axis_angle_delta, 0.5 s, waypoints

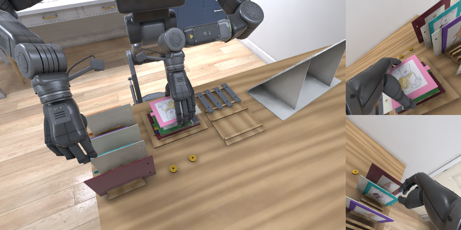R 613 -300 151, 14 1 -99, 99 10 14, 9, tips 15 35 124, 23 59 126, 7 59 125, -10 41 66, -21 39 59. L 479 -42 65, 1 -11 -99, -100 -9 0, 96, tips 15 17 120, 21 -114 120, 4 -118 123, -13 -109 120, -28 -109 99. Base. Camera 870 -165 556, -59 18 -79, 30 96 0

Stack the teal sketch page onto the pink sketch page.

right position: -0.1 -0.2 -2.3; rotation: 0.87 0.28 -0.41 0.2; gripper: 1.0; thumb: 0.0 0.1 0.0; ring: 0.0 0.0 -0.1; little: 0.0 0.0 -0.1
left position: -0.3 0.0 -1.0; rotation: -0.87 -0.47 -0.13 2.1; thumb: 0.0 -0.5 0.1; index: 0.0 0.4 0.2; middle: 0.0 0.1 0.0; ring: 0.0 0.1 0.0; little: 0.0 0.0 0.0
base: 0.0 0.0 0.0
